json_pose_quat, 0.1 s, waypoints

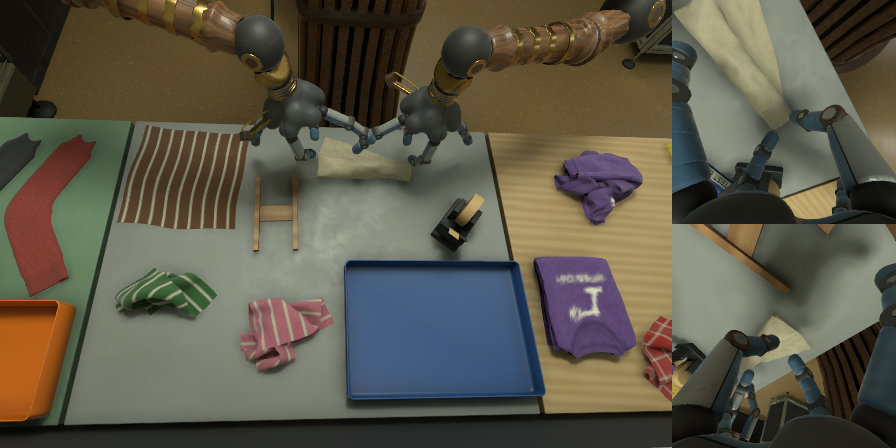R 406 -129 98, 0 31 -95, -99 14 4, 25, tips 0 -23 179, 139 0 161, 0 22 179, -139 -3 161. L 397 109 78, 3 -8 -100, -99 -17 -1, 29, tips 0 25 179, 137 1 163, 0 -25 179, -146 0 157. Base. Camera 890 -125 800, -37 7 -93, 1 100 7
{"right": {"position": [0.406, -0.129, 0.098], "rotation": [0.104, -0.647, 0.746, 0.117], "gripper": 0.025, "thumb": [0.000, -0.023, 0.179], "index": [0.139, 0.000, 0.161], "middle": [0.000, 0.022, 0.179], "ring": [-0.139, -0.003, 0.161]}, "left": {"position": [0.397, 0.109, 0.078], "rotation": [0.021, 0.764, -0.644, 0.036], "gripper": 0.029, "thumb": [0.000, 0.025, 0.179], "index": [0.137, 0.001, 0.163], "middle": [0.000, -0.025, 0.179], "ring": [-0.146, 0.000, 0.157]}, "base": [0.000, 0.000, 0.000]}

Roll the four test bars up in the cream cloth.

{"right": {"position": [0.401, -0.108, 0.082], "rotation": [0.076, -0.715, 0.693, 0.058], "thumb": [0.000, -0.022, 0.178], "index": [0.140, 0.000, 0.160], "middle": [0.000, 0.021, 0.178], "ring": [-0.140, -0.001, 0.160]}, "left": {"position": [0.397, 0.108, 0.072], "rotation": [0.020, 0.764, -0.644, 0.042], "index": [0.140, 0.000, 0.160], "middle": [0.000, -0.024, 0.179]}, "base": [0.000, -0.001, 0.000]}
